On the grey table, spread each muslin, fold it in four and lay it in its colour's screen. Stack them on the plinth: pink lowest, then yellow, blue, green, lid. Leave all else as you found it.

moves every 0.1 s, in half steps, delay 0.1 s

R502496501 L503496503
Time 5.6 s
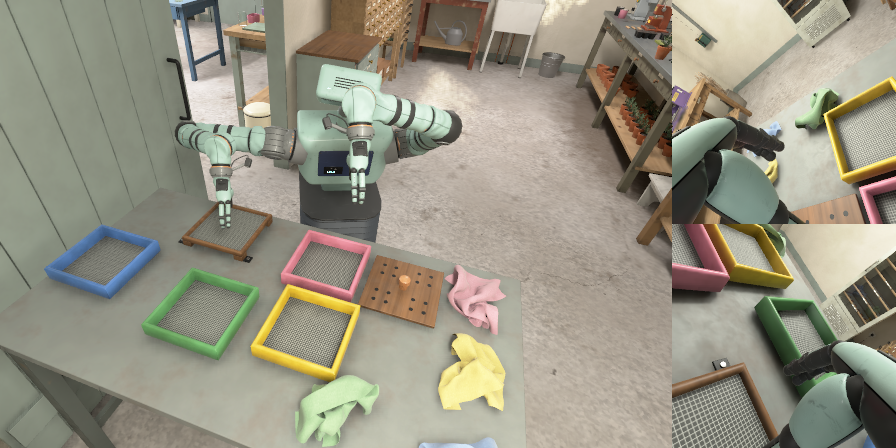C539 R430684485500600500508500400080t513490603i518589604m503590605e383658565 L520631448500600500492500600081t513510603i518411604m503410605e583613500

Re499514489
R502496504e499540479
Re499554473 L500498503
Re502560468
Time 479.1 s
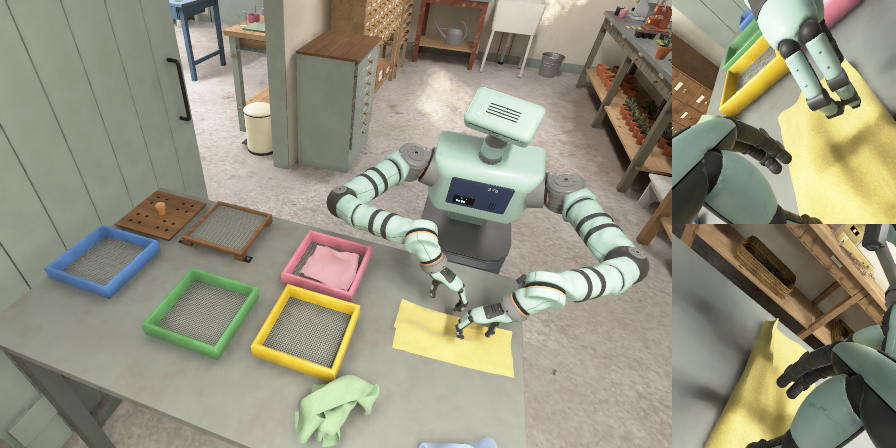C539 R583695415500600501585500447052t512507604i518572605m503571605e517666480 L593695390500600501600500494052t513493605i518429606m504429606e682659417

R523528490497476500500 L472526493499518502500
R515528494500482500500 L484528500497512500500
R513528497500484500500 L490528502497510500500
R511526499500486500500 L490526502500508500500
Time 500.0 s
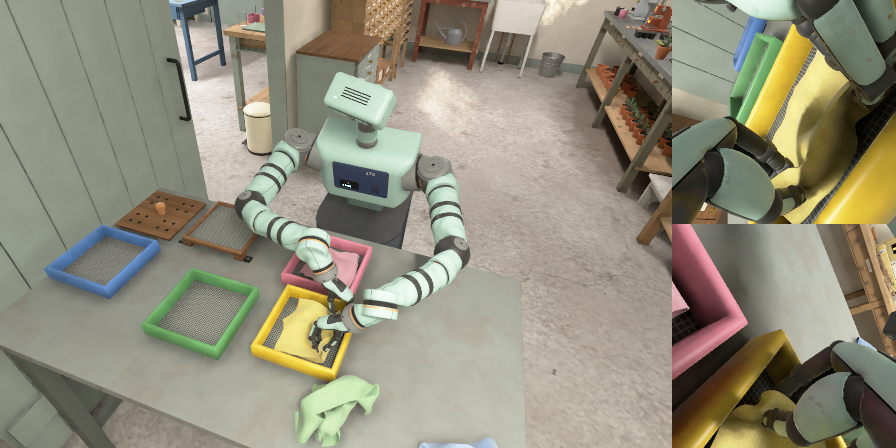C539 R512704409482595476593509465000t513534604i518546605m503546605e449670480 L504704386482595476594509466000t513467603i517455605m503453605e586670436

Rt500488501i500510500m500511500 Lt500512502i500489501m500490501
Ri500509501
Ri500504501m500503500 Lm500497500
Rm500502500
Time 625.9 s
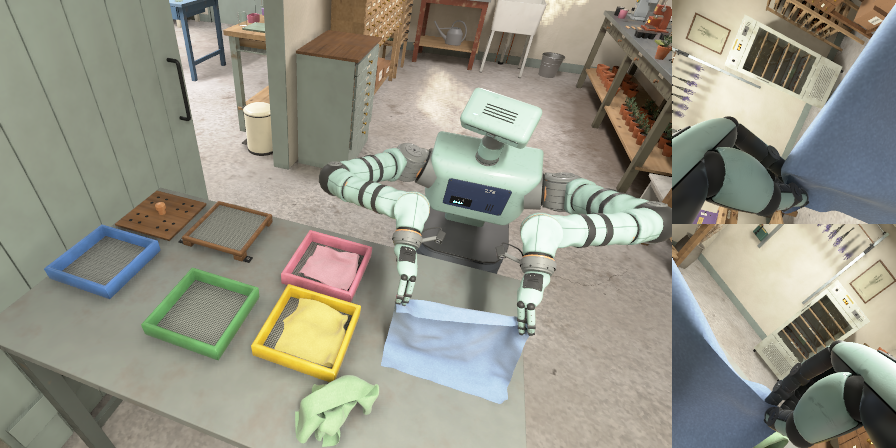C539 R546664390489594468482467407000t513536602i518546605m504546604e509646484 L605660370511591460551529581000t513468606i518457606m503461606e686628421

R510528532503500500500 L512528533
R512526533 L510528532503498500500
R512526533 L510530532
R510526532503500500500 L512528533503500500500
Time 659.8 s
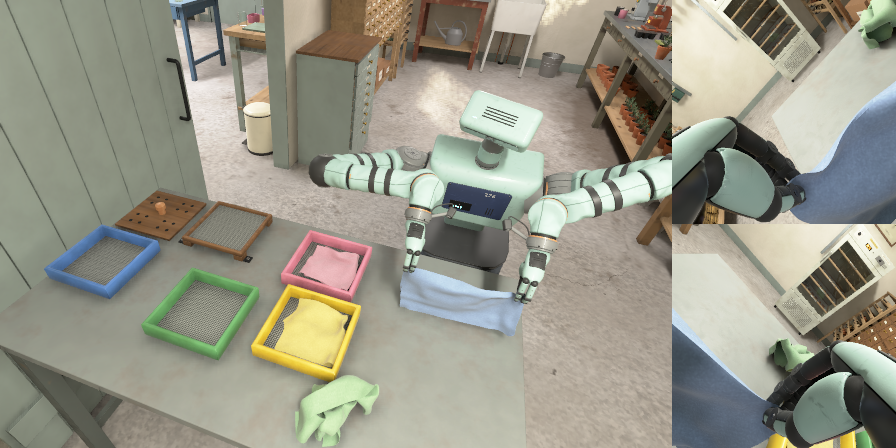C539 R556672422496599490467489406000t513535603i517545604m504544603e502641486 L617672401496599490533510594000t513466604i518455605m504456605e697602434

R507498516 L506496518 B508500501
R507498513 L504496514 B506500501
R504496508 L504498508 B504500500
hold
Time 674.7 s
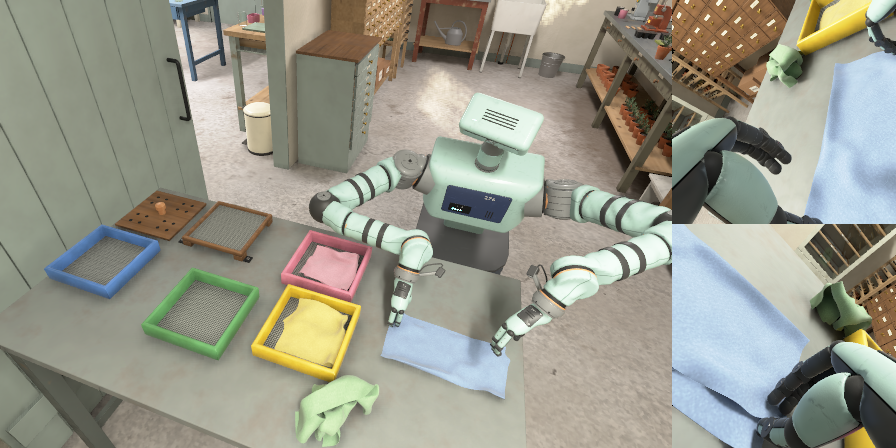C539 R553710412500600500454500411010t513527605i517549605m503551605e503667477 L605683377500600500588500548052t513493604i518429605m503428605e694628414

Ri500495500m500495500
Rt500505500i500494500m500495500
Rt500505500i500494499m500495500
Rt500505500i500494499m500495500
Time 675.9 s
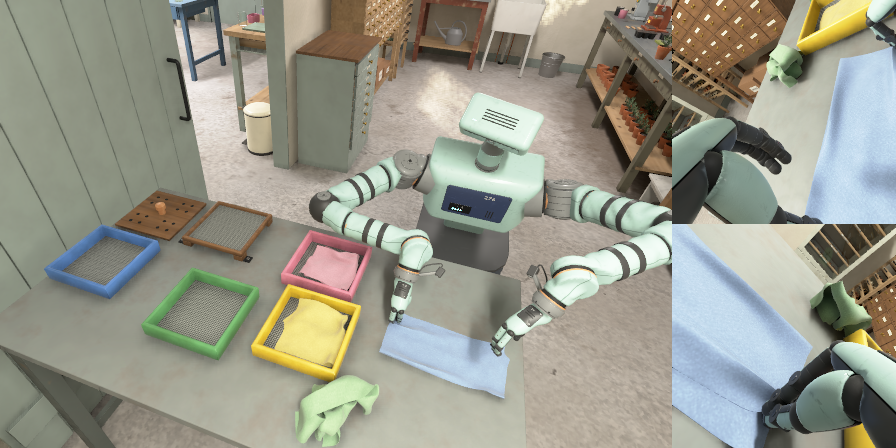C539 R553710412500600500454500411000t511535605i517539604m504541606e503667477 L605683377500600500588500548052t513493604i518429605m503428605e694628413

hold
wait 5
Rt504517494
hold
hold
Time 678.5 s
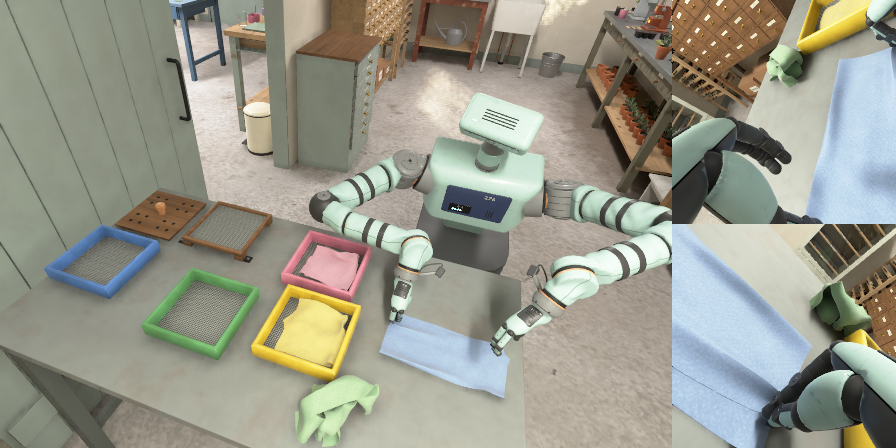C539 R553710412500600500454500411000t510537605i517536603m503543607e503667477 L605683377500600500588500548052t513493604i518429605m503428605e694628413

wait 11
R502498504497500500500
R504496508496500502500
R504494511493500502500
R506492512492500504500
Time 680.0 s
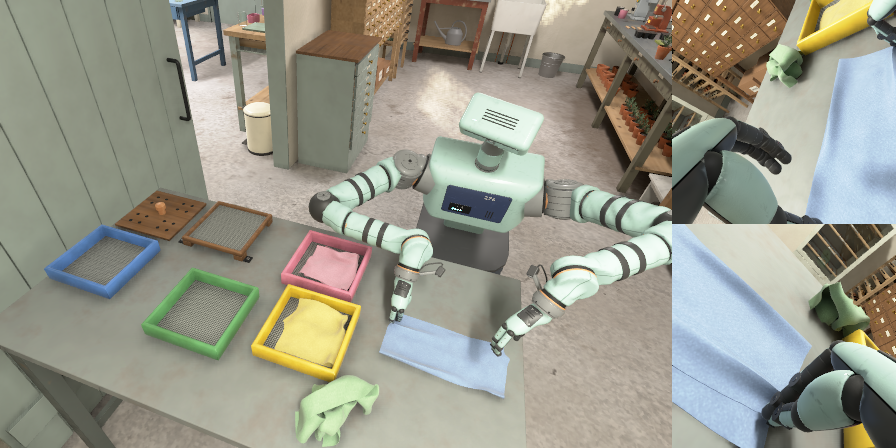C539 R553710412499600498455497411000t510537605i517536603m503543607e502667478 L605683377500600500588500548052t513493604i518429605m503428605e694628413

R506494512495502503500
R504494508496502502500
hold
R500496503
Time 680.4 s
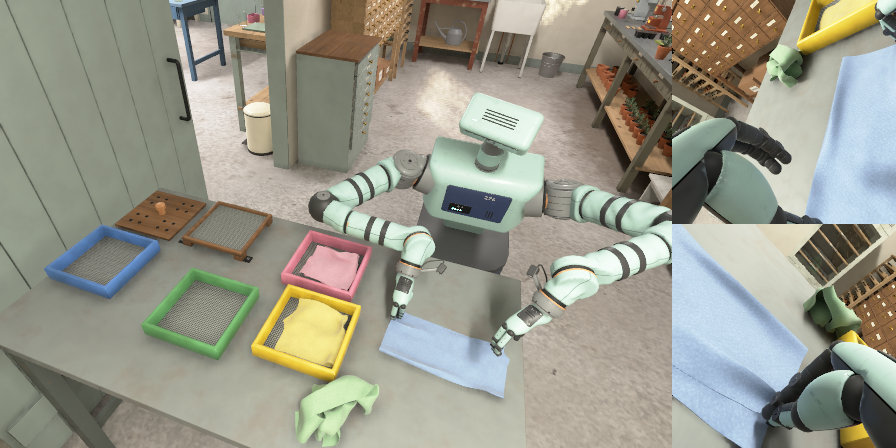C539 R554709414497600494454493412000t510537605i517536603m503543608e502667478 L605683377500600500588500548052t513493604i518429605m503428605e694628414

hold
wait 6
R502496504499500502500t504514495i500495497
R502496507496500502500t504506498i500502500m500498497
R504496508495500503500t503492500i501515503m500509498
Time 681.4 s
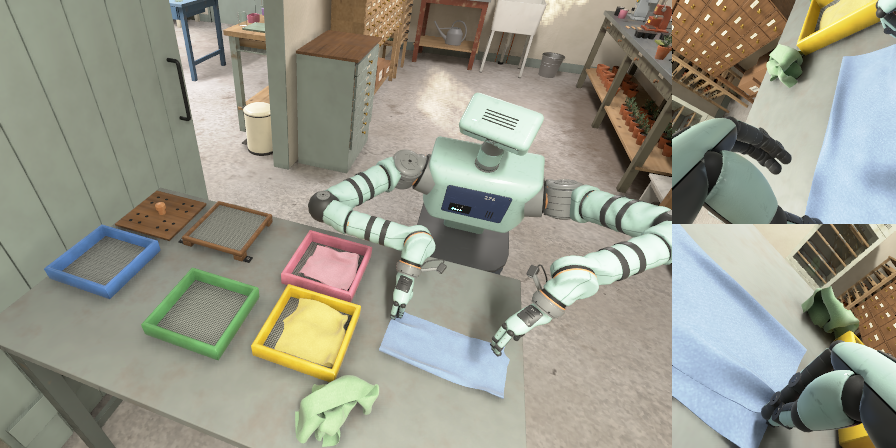C539 R554709415496600492454491412000t510538605i518536603m503544608e502667478 L605683377500600500588500548052t513493604i518429605m503428605e694628414

R504496508495500503500t503487500i501519503m500514498
R504494508495498503500t503481500i500518502m500514499
R504494508496500502500t502485500i500513500
R502494507496500502500m500504500
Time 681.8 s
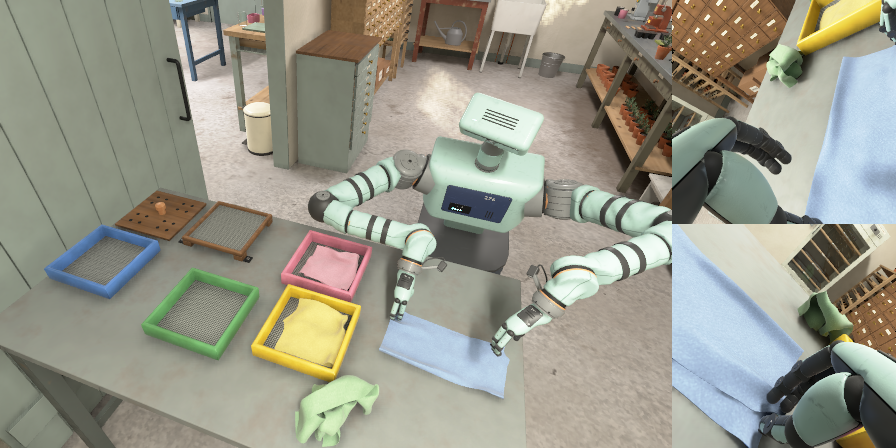C539 R554708416494599489455487412017t512526604i518553606m503557606e502667478 L605683377500600500588500548052t513493604i518429605m503428605e694628414

R503496505
hold
hold
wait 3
R500490503500498500500
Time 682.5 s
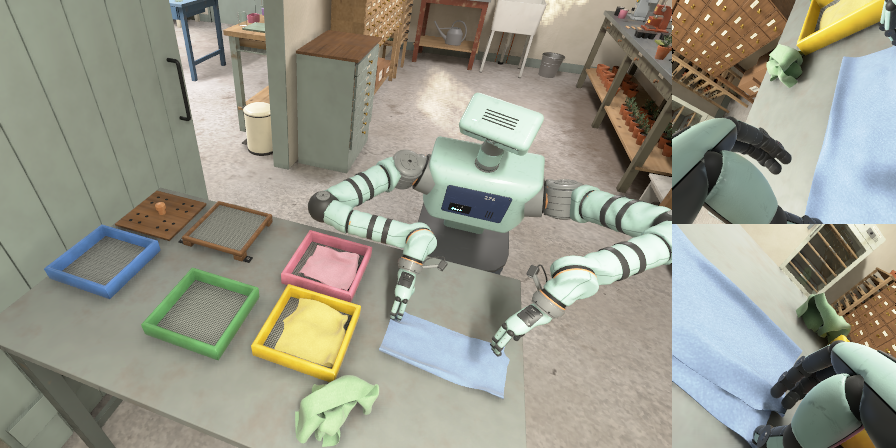C539 R554708416493599488455486412026t513520604i518558605m503559606e502667478 L605683377500600500588500548052t513493604i518429605m503428605e694628413

R502484504501494498500
R502478504504492498500
R505472504504488498500
R506472502504480498500
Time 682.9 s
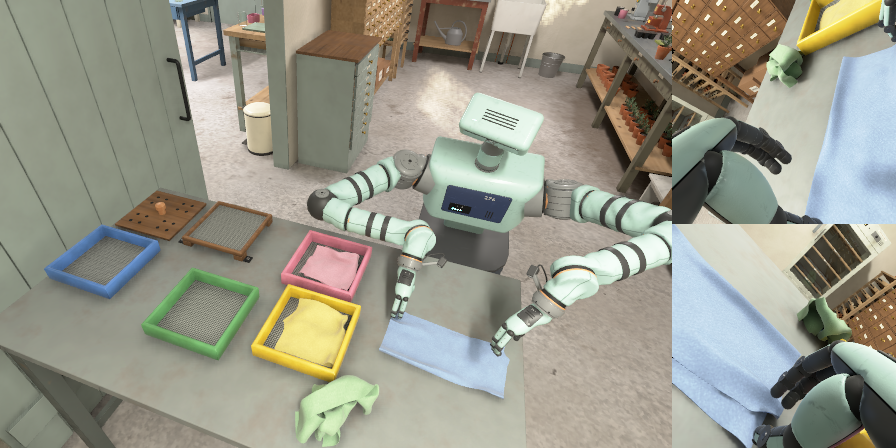C539 R555705417495599489459488410026t513520604i518558605m503559606e501665480 L605683377500600500588500548052t513493604i518429605m503428605e694628414

R506472499506470499500
R507474498506464499500
R507474498506464499500
R507472498506464499500
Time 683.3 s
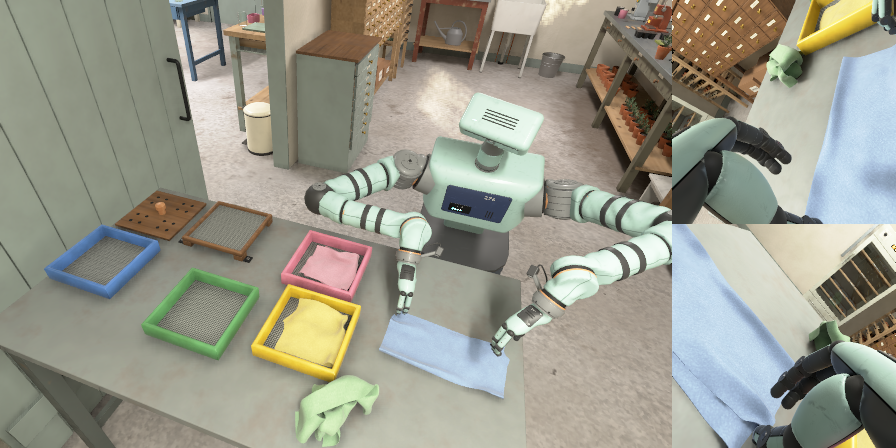C539 R556700416498600493481492402026t513520604i518558605m503559606e499662484 L605683377500600500588500548052t513493604i518429605m503428605e694628413

R508472496504462501500
R508474496504462501500
R507474498506464499500
R507472498504464498500
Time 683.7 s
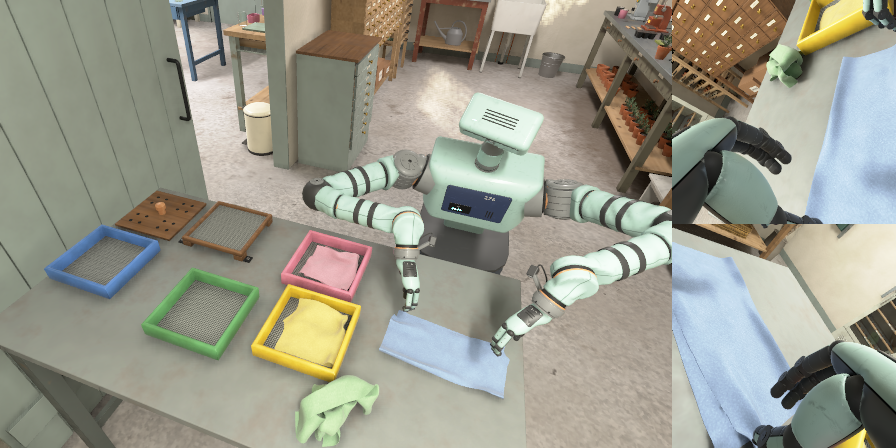C539 R558695415498600496506496400026t513520604i518558605m503559606e498661485 L605683377500600500588500548052t513493604i518429605m503428605e694628413

R508474499504464498500
R506480499503472500500
R504484498503480500500
R503490500
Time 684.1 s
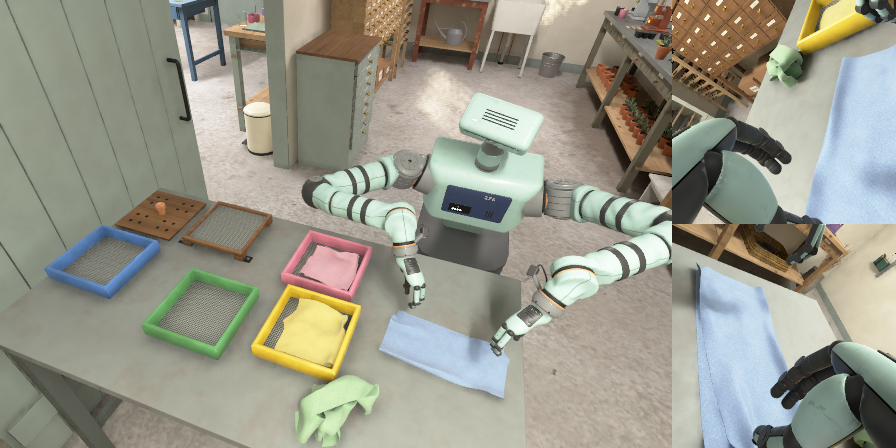C539 R559690414500600499532499405026t513520604i518558605m503559606e497660486 L605683377500600500588500548052t513493604i518429605m503428605e694628413

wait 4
R502498501
hold
hold
hold
R508500499500490500500t500494500i500506500m500506499 L490500502500510500500
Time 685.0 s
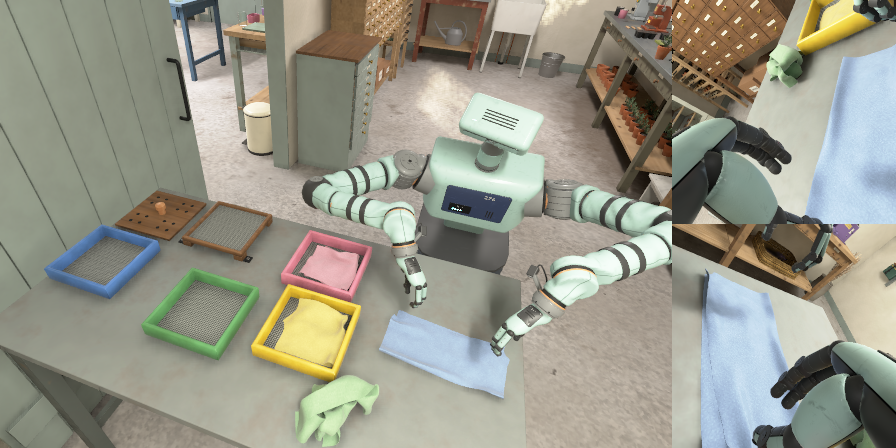C539 R559689414500600500535500406026t513520604i518558605m503559606e497660486 L605683377500600500588500548052t513493604i518429605m503428605e694628414

R518502494500480500500t500489500i500512500m500511499 L479504501500520500500
R526502487500474500500t500488500i500513500m500512500 L468510495499528502500
R531502484499468502500 L461514494499534502500
R534502484499464502500 L458514494500538500500
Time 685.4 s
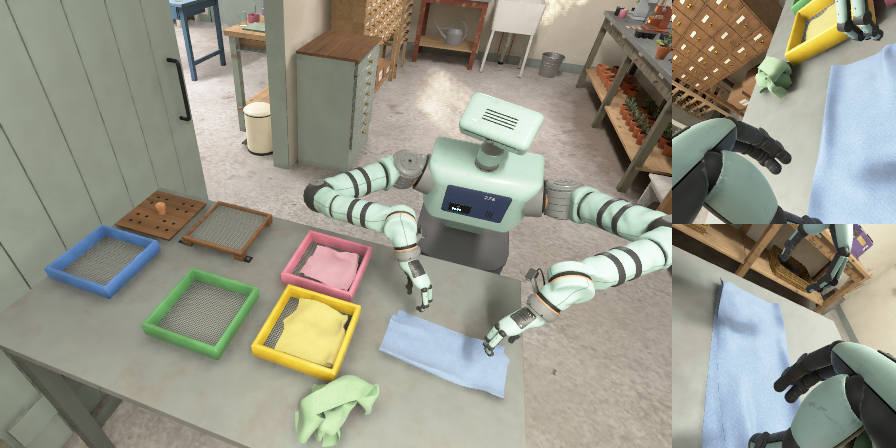C539 R562690413500600500547500411044t513511604i518568605m503568605e499662483 L601685376500600500594500535052t513493604i518429605m503428605e691631411

R534502484500464500500 L457512496500538500500
R534504484500464500500 L458512497499538502500
R535506485500464500500 L458514497499538502500
R538514485500466500500 L456524503499538502500
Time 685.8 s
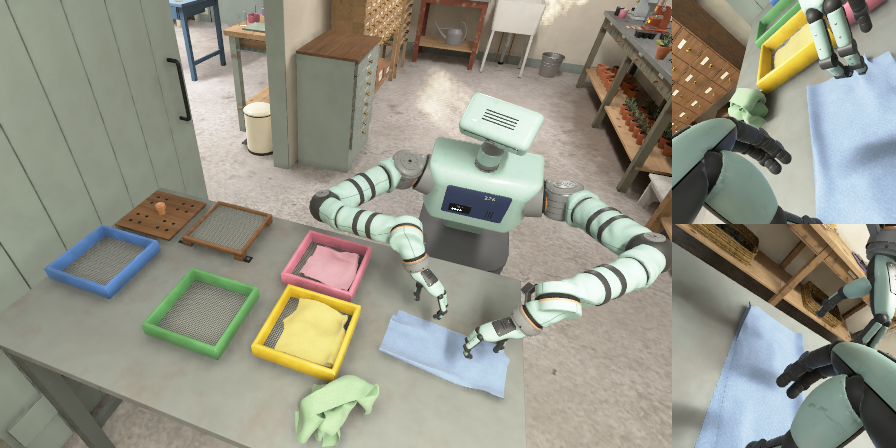C539 R571692408499600500572500430052t513507604i518572605m503572605e506667473 L590689375500600500600500503052t513493604i518429605m503428605e677643406

R542522483500466500500 L454534512500538500500
R544526481498468499500 L453536516498538499500
R544528481498470499500 L455536517497536500500
R537530486500474500500 L462536515499530502500
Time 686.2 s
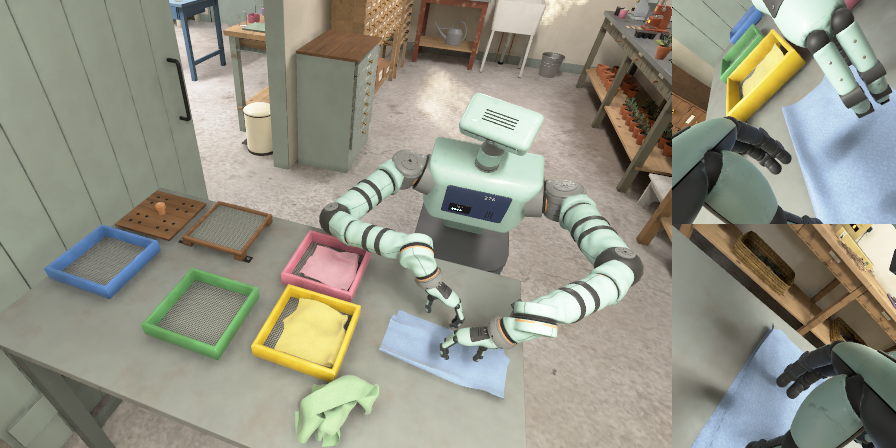C539 R580697403500600500587500451052t513507604i518572605m503572605e514672466 L580696377500600500597500474052t513493604i518429605m503428605e662652406

R526530490500480500500 L473534511499522502500
R514530496 L487532507
R504530501497498500500 L497530503498502499500
R502524504 L502524504
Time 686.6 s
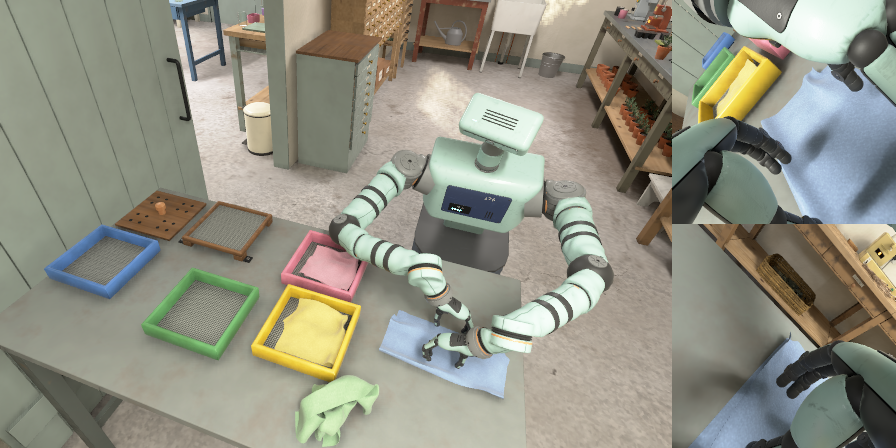C539 R584704401500600501592500461052t513507604i518572605m503572605e518676463 L574704378499600500592500461052t513493604i518429605m503428605e656657407

R500514503500500500500 L502514504
R502506501 L503506503
hold
hold
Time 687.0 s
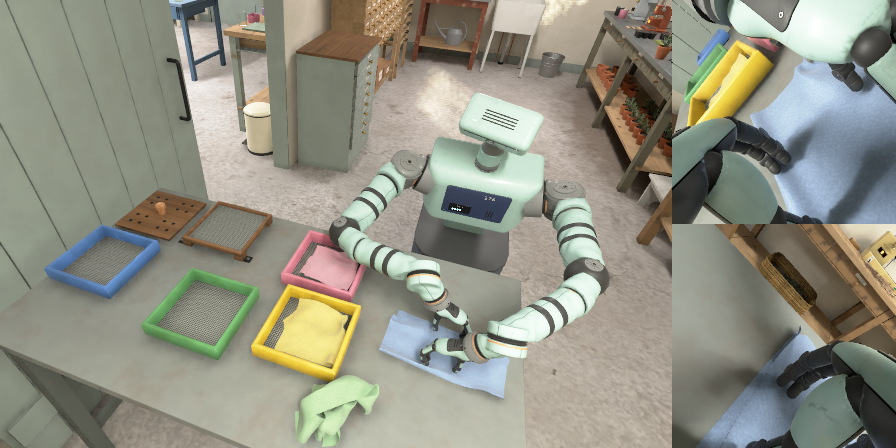C539 R584708401500600500592500462052t513507604i518572605m503572605e518679464 L574708378500600500592500461052t513493604i518429605m503428605e655659408

hold
hold
hold
R502494501
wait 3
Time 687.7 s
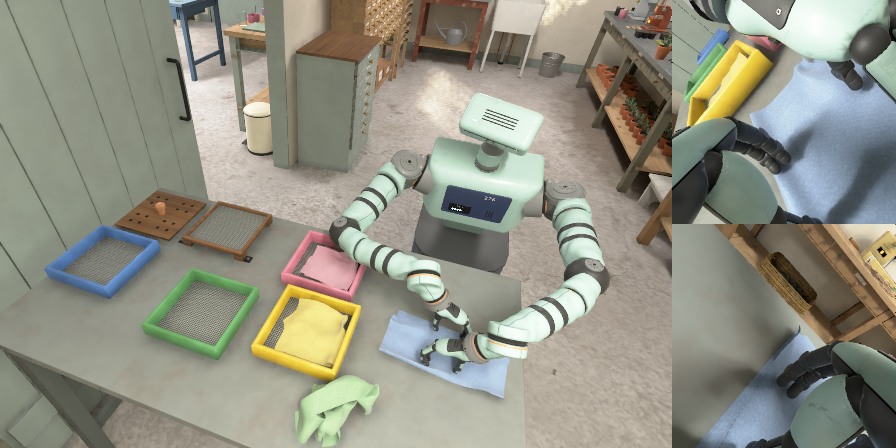C539 R584708401500600500592500461052t513507604i518572605m503572605e518678464 L574708378500600500592500461052t513493604i518429605m503428605e656660407

R500500503 L502498504
R500504503 L502502504
R499506502 L503506503
R500508500 L503508503
R502506501 L503506503
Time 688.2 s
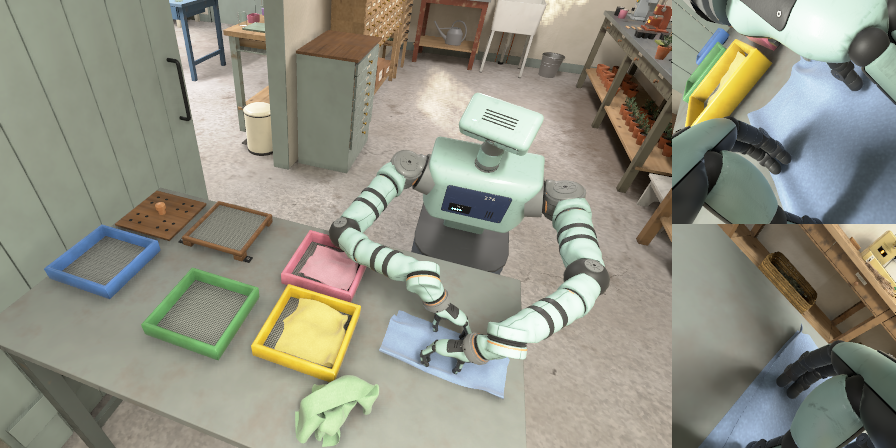C539 R584710401500600500592500461052t513507604i518572605m503572605e518680464 L575710378500600500592500461052t513493604i518429605m503428605e656661408

R500504503 L502502504
hold
hold
Rm501500500
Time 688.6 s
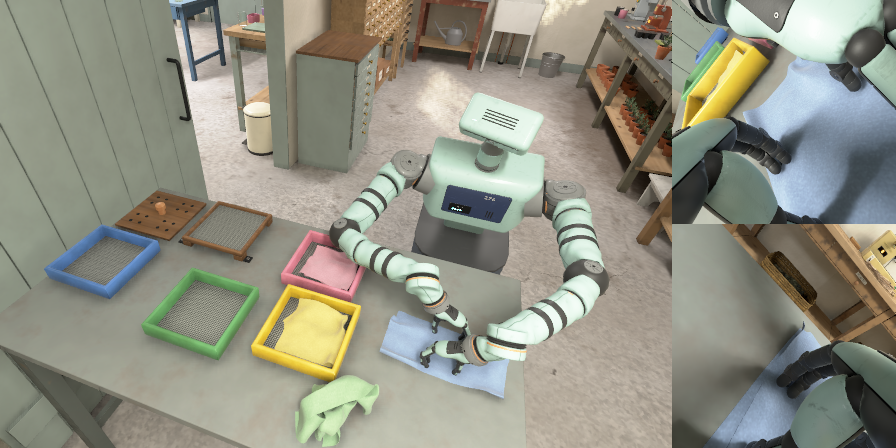C539 R584710401500600500592500461052t513507604i518572605m503572605e518680464 L575710379500600500592500461052t513493604i518429605m503429605e656661408

Ri499499500
Rt500504500i499497500m501497500 Lt500496500i500503500m500503500
R502502501t500510500i500491500m500492500 L502500501t500490500i500509500m500508500
Rt500513500i500488500m500488500 L502502501t500487500i500512500m500512500
R500504503t500512500i500488500m500488500 L502502501500500500500t500488500i500512500m500512500
Rt500511500i500488500m500488500 Lt500489500i500512500m500512500
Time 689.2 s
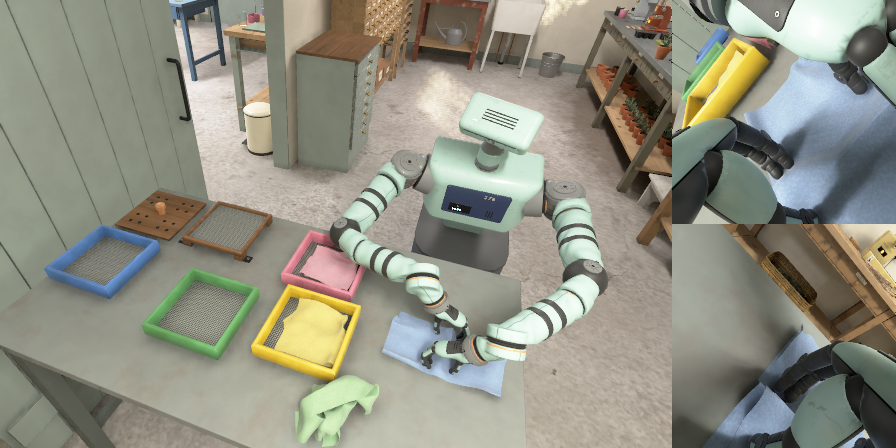C539 R584710401500600500592500461032t512517604i518562605m504562605e518680464 L575710379500600500592500461032t513483604i518439605m503439605e655661408

Rt501501500i500499500m500499500 L502504501t500499500i500502500m500501500
Rt501506499i500496499m500499499 Lt500493499i500505499m500502500
Rt502511497i500493498m500497499 Lt501487497i500508498m500504499
Rt502512497i500492498 Lt501486497i500510498
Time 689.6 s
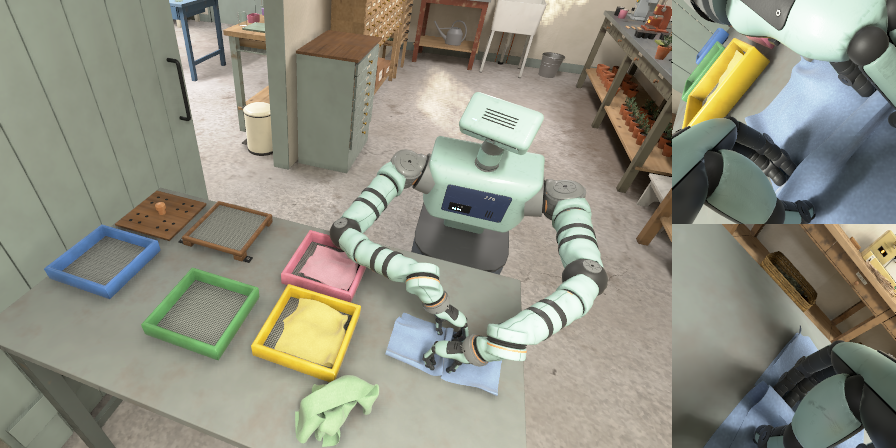C539 R584711401500600500592500461024t512521604i518558605m504558605e518680464 L575711379500600500592500461023t513479604i518444605m503443605e655661408

hold
Ri500496500m500497500 Lt500493498i500506498m500504499
R499502502t500503500i500497500
Rm500498500 Lt500495499i499505499m500503500
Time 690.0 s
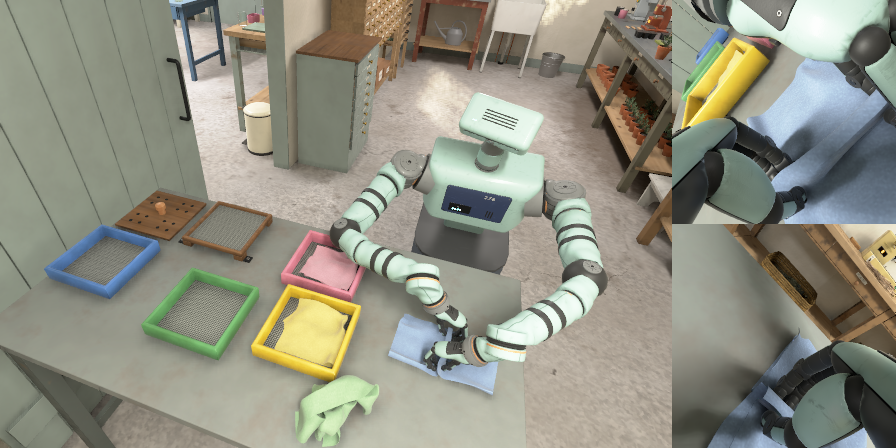C539 R584711401500600500592500461008t514531602i518551604m504553604e518680464 L574711378500600500592500461006t514468602i518451604m503448604e655661408

Rt500503500i500496500m500498500 Lt500496499i499503500
Rt500504499i500496499m500498500 Lt500498499
Ri500495499m500497500 Lt500499500i500501500
Rt500504499 Lt500500501
Rt500506499i499494499 Lt500496499i500503499m500502500
Rt500507498m500498499 Lt501492498i500505499m500503500
Ri499494498m500498499 Lt501492497i500506498
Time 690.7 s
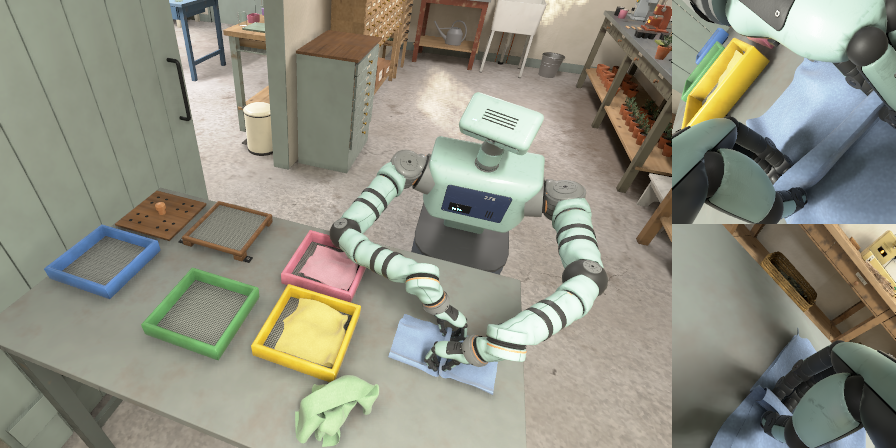C539 R584711401500600500592500461005t513532603i518550604m504550604e518680464 L575711378500600500592500461004t513468603i517452604m503450604e655661408

Rt501508498i500493498m500497499 Lm500503499
Lt501492497m500503499
hold
hold
Rt501508497m500497499
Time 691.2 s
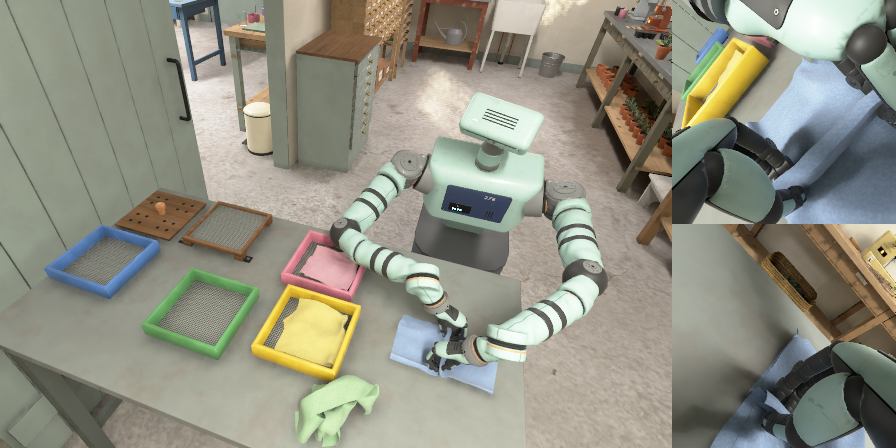C539 R584711401500600500592500461004t512532603i518549605m504549604e518680464 L575711378500600500592500461001t513467602i518454604m503453604e655661408

Ri499492497
hold
Rt502508497
hold
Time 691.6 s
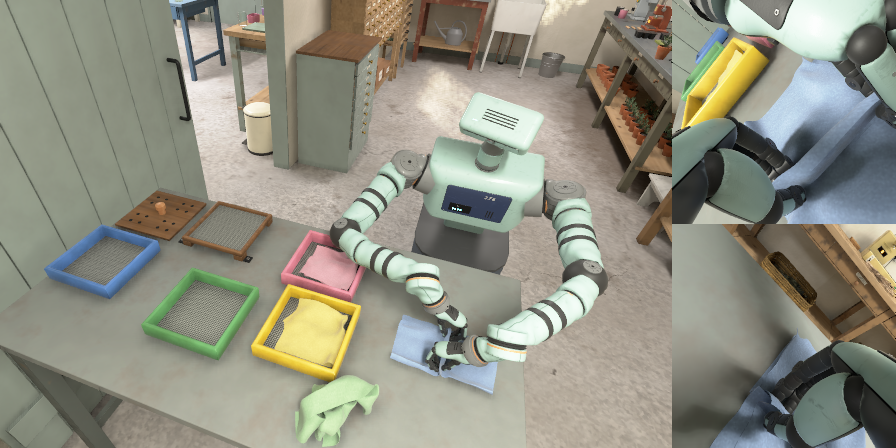C539 R584711401500600500592500461002t511533602i517548604m504548604e518680464 L575711378500600500592500461001t513467602i518454604m503453604e655661408

Ri500494498
hold
R499498502 L500496503
R499492502 L500490503
R500484503 L500480503
R500474503 L502472504i500505499
R500468503499502502500 L503466503
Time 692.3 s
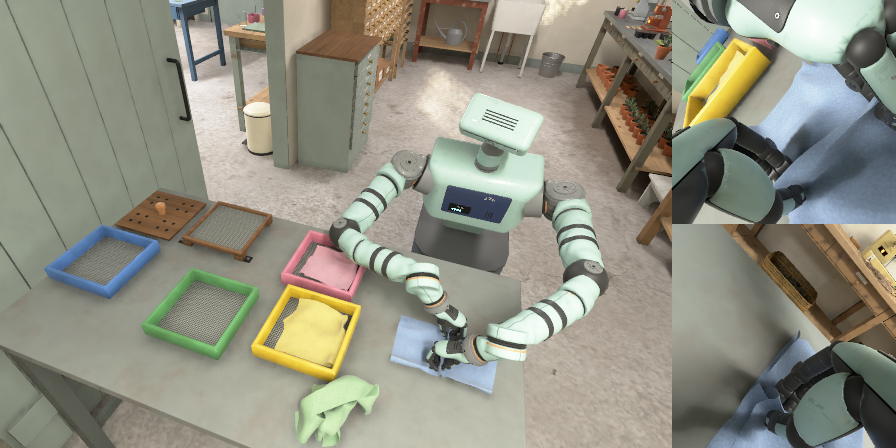C539 R584709401500600500592500461000t511534602i518546604m504548604e518678464 L574708378500600500592500461000t513466602i518454604m503453604e656660407

R503464503496502502500 L503464503
R502458501496498502500 L502458501496500502500t501492498i499505498m501502500
R498450499495498503500 L501452498493498502500
R498448499493498502500 L501448498493498502500i499506498
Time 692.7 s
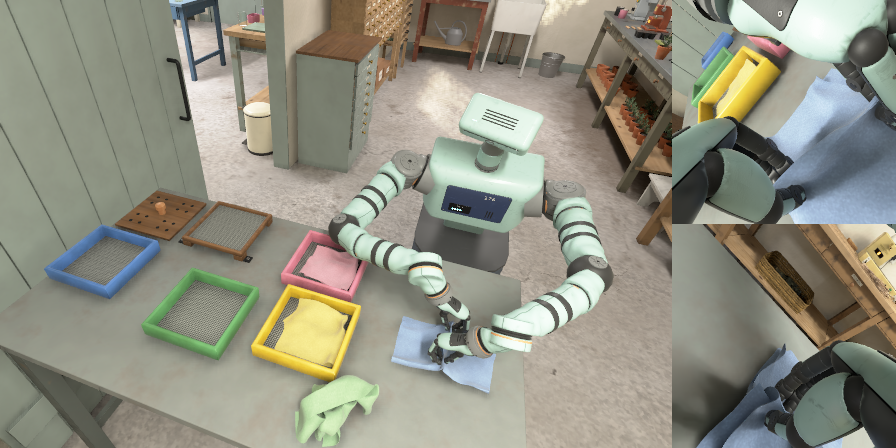C539 R584701401498600498592501461000t511534602i518546604m504548604e517673463 L574700378499600498592500461000t514467603i518454604m504453604e657655407

R501446498492498501500e503482493 L501444498493498502500t501491497m500503499
R501444498492498504500e506480492 L501444498492498504500
R500444497492498504500 L500444497492498504500i500507498
R498444496492498504500 L501444496492498504500i500507497m500503499
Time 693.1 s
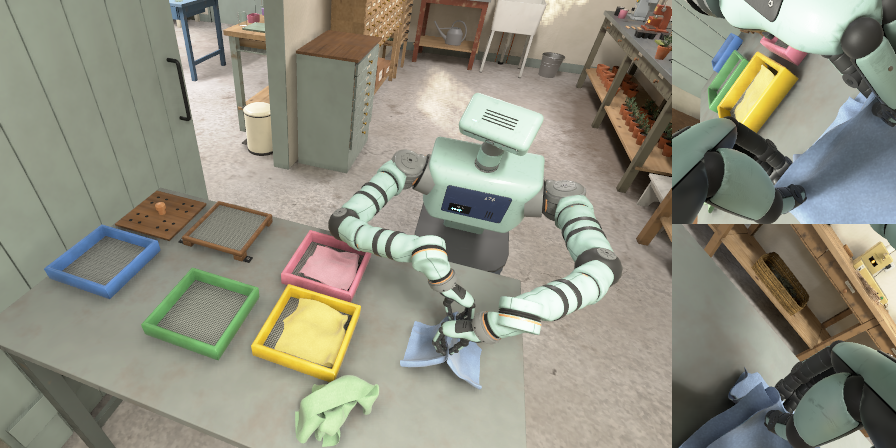C539 R583689400496600491593500463000t511534602i518546604m504548604e517667462 L574689377497600492593500463000t513466603i517454605m504453604e659648407

R498442496490498502500 L499442494490498502500
R497440495489498504500 L499442494489498504500i499507497
R497442495491496505500 L499442494489496504500
R498442496492496504500 L501442493491496505500e491468505
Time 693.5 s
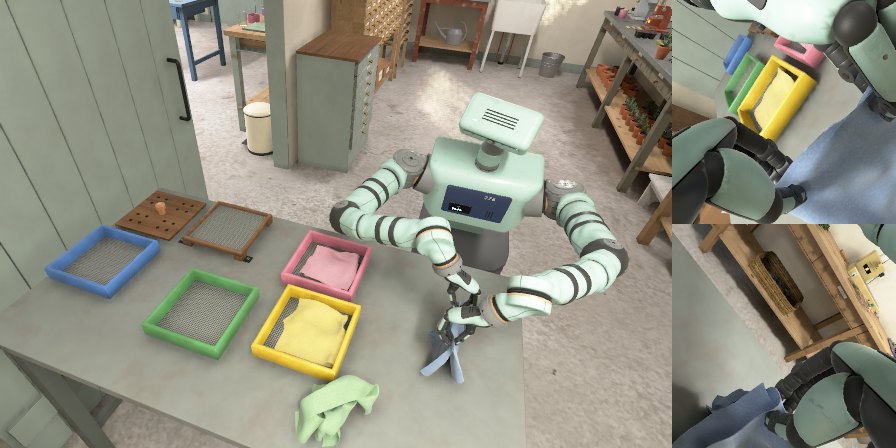C539 R582677398494599484593500464000t511534602i518546604m504548604e518660460 L574676375494599485593500464000t514467603i518454604m504454605e659642408

R498442496490498502500 L501442493492498504500e490470510
R498450496492498504500 L501450496492498504500
R500464497495498503500 L500464497493498502500
R501478498496500502500 L501480498
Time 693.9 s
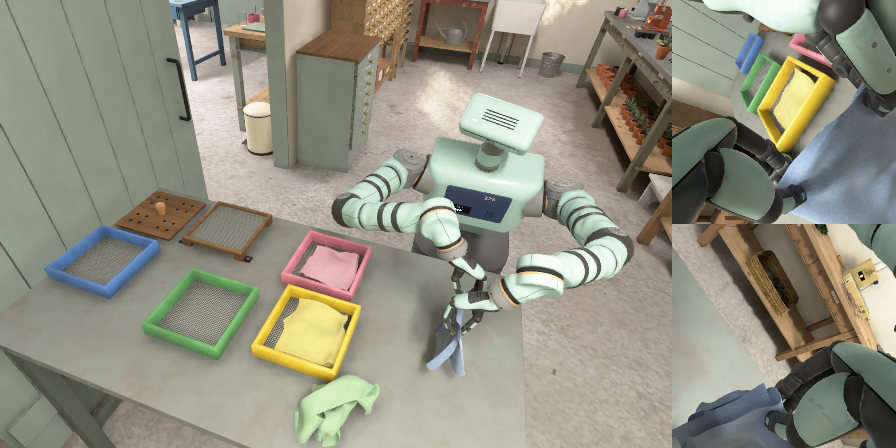C539 R582666396492597478594501466000t511534602i518546604m504548604e519654459 L573665373492597478594500466000t514467603i517454604m504454604e659636410

R502490501497500500500 L502492501
hold
hold
hold
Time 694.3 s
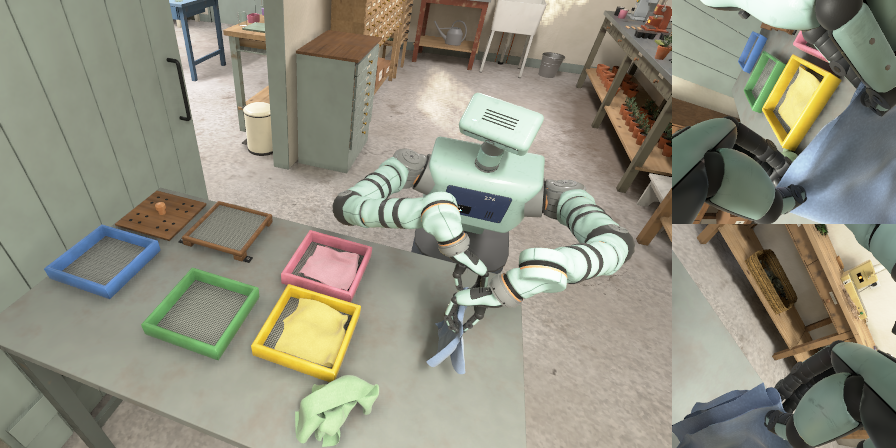C539 R582664396491597477594500466000t511534602i518546604m504548604e519653459 L573664373492597478594500467000t513467603i517454604m504454605e658636410

hold
hold
hold
hold
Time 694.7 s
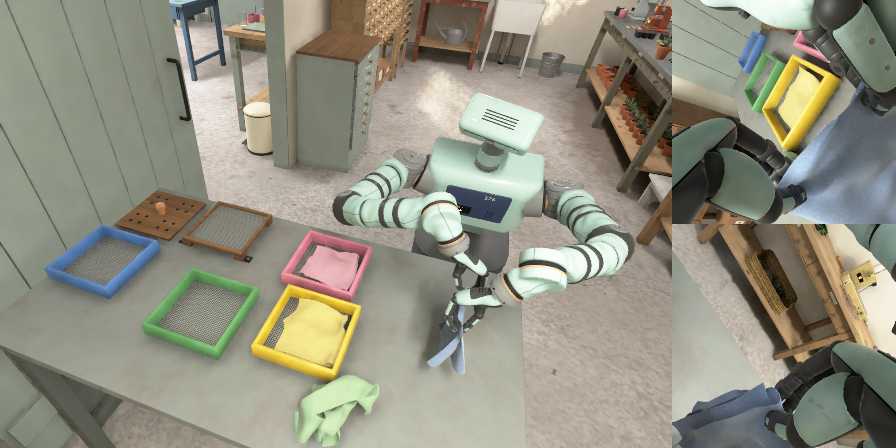C539 R582664396491597477594500466000t511534602i518546604m504548604e519653459 L573664373492597478594500467000t513467603i517454604m504454605e659636410

hold
hold
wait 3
R497492497499496504500 L504492495498496506500
R495484491497492510500 L504486488496492512500
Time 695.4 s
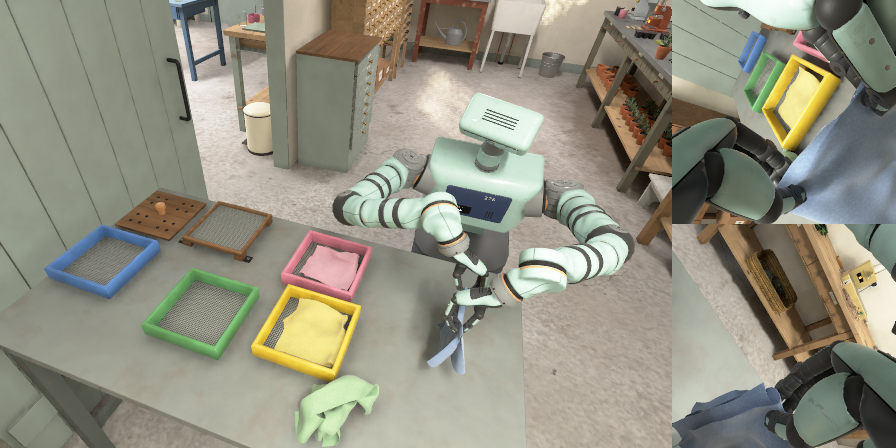C539 R582664396491597477594500466000t511534602i518546604m504548604e519653459 L573664373492597478594500467000t513467603i517454604m504454605e659636410

R495478483495488516500 L506480479495488516500
R494474479495486519500 L507476475494486521500
R495478483496488517500 L506480479493488518500
R495484491496492512500 L503486487496492512500
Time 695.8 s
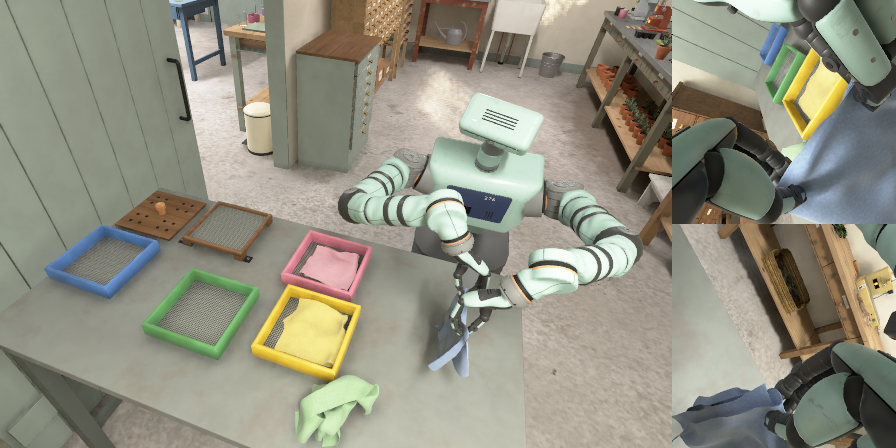C539 R580660392483595473596510474000t511534602i518546604m504548604e523649457 L574660368483595473596510474000t513467603i517454604m504454605e664637409

R497490497498496506500i499495499 L501492496498496506500
R499494502 L500496500
hold
Rt503508498i500495498m500497499
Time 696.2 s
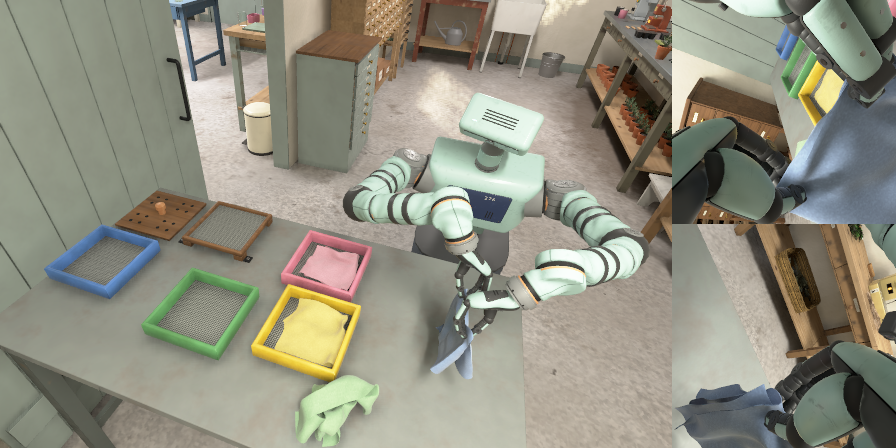C539 R579659390479594472596515478000t511534602i517546604m504548604e526646456 L574659366479593471596515478000t513467603i517454604m504454605e666637408

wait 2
Ri500494498m500496499
Rt503508497
hold
Rt503509497
B500497500
B500491500
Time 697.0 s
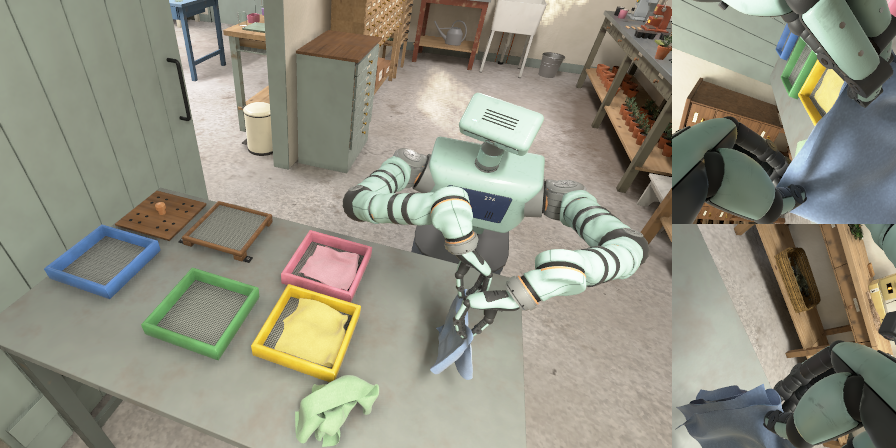C539 R579659390479594472596515478000t511534603i518546604m503547605e525646456 L574659366479593471596515478000t513467603i517454604m504454605e666637408

Rm500496499 B499482500
B499474500
B499466499
Ri499493497 B499458499
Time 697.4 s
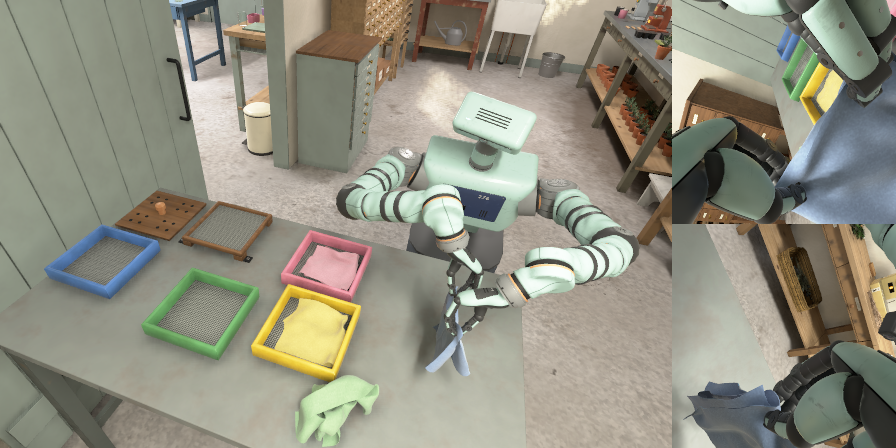C539 R573659392479594472596515478000t511534603i518546604m503547605e519647459 L568659368479593471596515478000t513467603i517454604m504454605e659637411

Rt503510496m501496498 B498452500
B498447500
B498441499
B497437499
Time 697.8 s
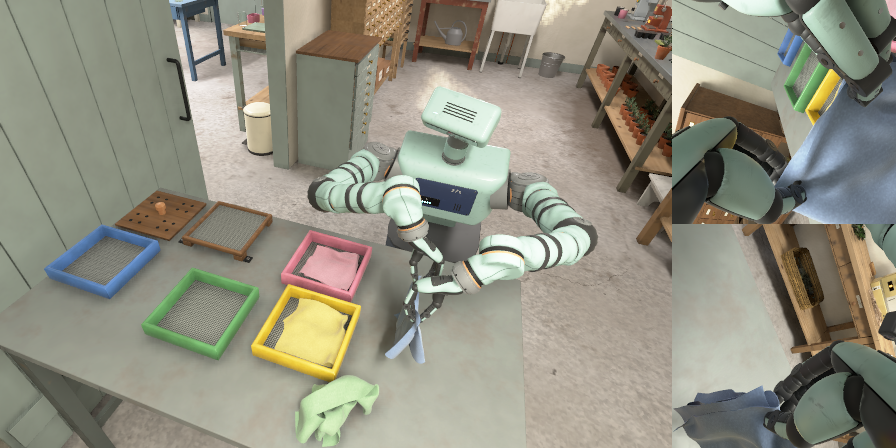C539 R553659400479594472596515478000t511534603i517545604m504547605e499647466 L548659376479593471596515478000t513467603i517454604m504454605e640637418

B497434499
B498432499
B498431499
B497430499
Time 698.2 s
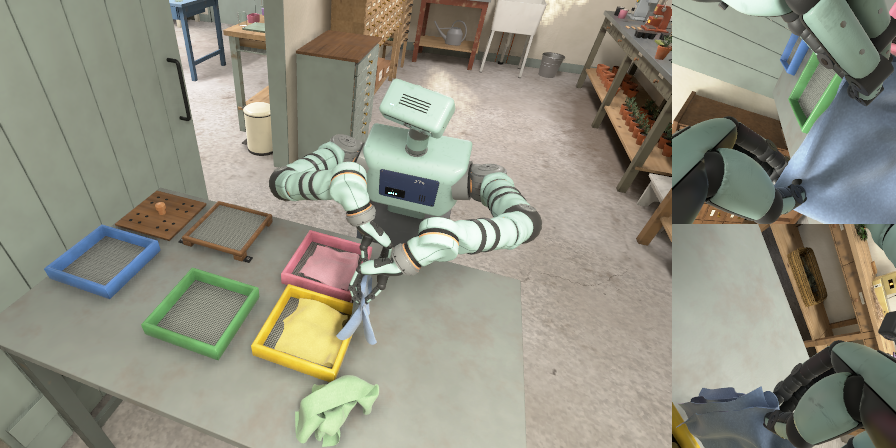C539 R525659411479594472596515478000t511534603i517545604m504547605e472646477 L520658387479593471596515477000t513467603i517454604m504454605e612637429

B497432499
B498434499
B498438499
B498442500
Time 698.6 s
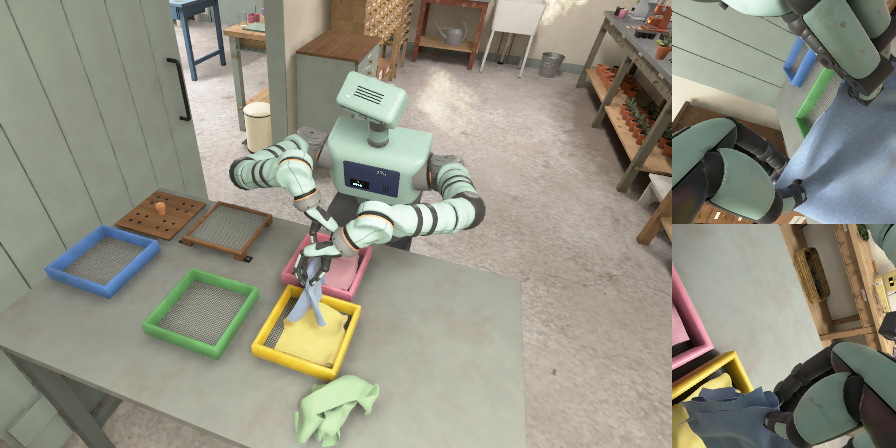C539 R496659423479594472596515477000t511534603i517545604m504547605e444646489 L492658398479593471596515477000t513467603i517454604m504454605e584637440

B498447500
B498452499
B498459499
B499467500
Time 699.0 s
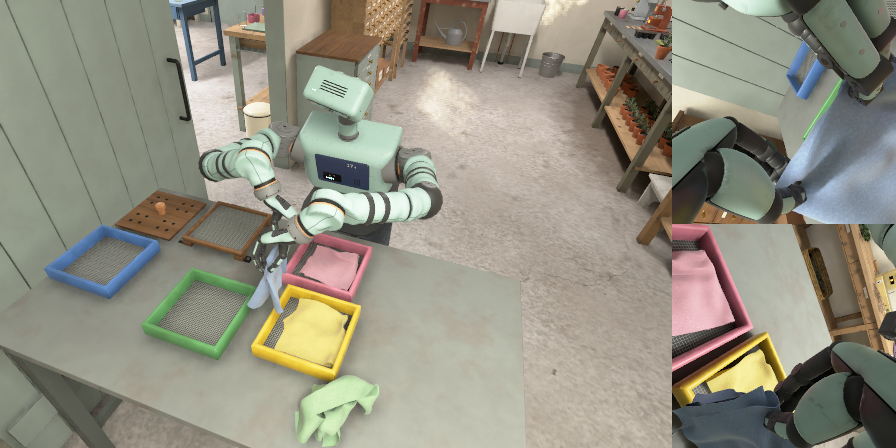C539 R474659431479594472596515477000t511534603i517545604m504547605e422647498 L469659407479593471596515477000t513467603i517454604m504454605e562637449

B499475500
B499483500
B500492500
B501495495
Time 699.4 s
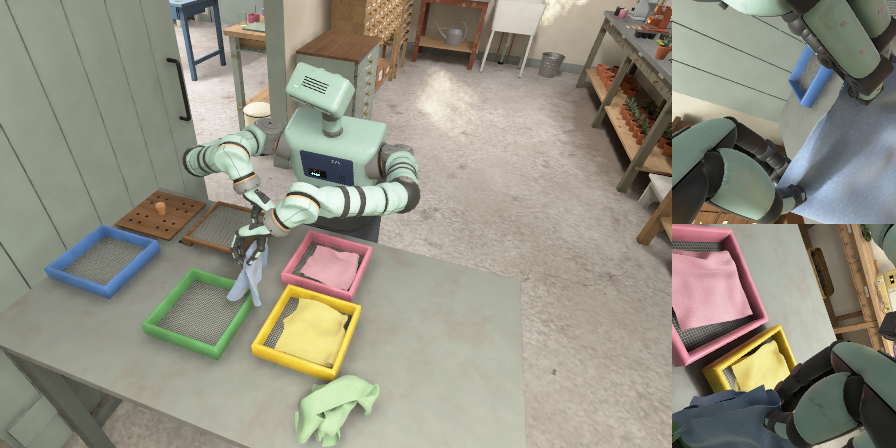C539 R463659436479594472596514477000t511534603i517545604m504547605e411646502 L458659412479593471596515477000t513467603i517454604m504454605e551637453

B503490484
B505481470
B507471456
B508463444
